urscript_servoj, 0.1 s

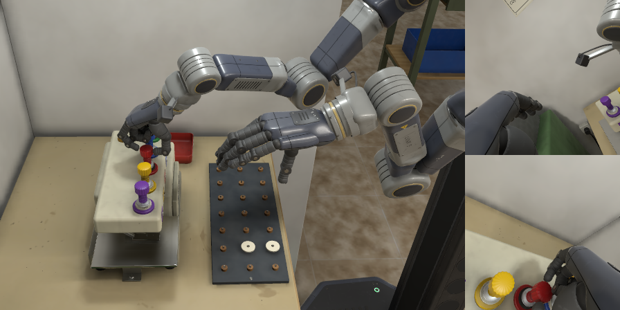R joints -16 50 -14 60 -17 -85 49, 644 -53 987, -1 0 -100, 91 -41 -1, 18, tips 17 24 107, 17 70 108, 6 44 73, -10 41 63, -21 39 56. L joints -55 28 60 136 -9 -84 -22, 467 192 1138, 47 0 -88, -88 -1 -47, 96, tips 15 12 123, 21 -106 124, 4 -106 125, -13 -107 122, -28 -104 102. Torso joints 668. Base. Camera 610 819 1661, -13 -78 -62, -99 14 4
servoj([-0.2741, 0.8745, -0.2408, 1.0464, -0.3009, -1.4879, 0.8585]) # right
rq_move(207) # right
set_thumb([0.017, 0.024, 0.107]) # right
set_index([0.017, 0.070, 0.108]) # right
set_middle([0.006, 0.044, 0.073]) # right
set_ring([-0.010, 0.041, 0.063]) # right
set_little([-0.021, 0.039, 0.056]) # right
servoj([-0.9672, 0.4956, 1.0472, 2.3740, -0.1612, -1.4722, -0.3790]) # left
rq_move(0) # left
set_thumb([0.015, 0.012, 0.123]) # left
set_index([0.021, -0.106, 0.124]) # left
set_middle([0.004, -0.106, 0.125]) # left
set_ring([-0.013, -0.107, 0.122]) # left
set_little([-0.028, -0.104, 0.102]) # left
set_torso([0.668])
set_base([0.000, 0.000, 0.0000])

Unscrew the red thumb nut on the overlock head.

servoj([-0.3787, 1.0093, -0.2032, 0.7913, -0.4631, -1.6369, 1.2959]) # right
rq_move(226) # right
set_thumb([0.018, 0.029, 0.107]) # right
set_index([0.018, 0.065, 0.108]) # right
set_middle([0.006, 0.044, 0.074]) # right
set_ring([-0.010, 0.040, 0.066]) # right
set_little([-0.021, 0.039, 0.059]) # right
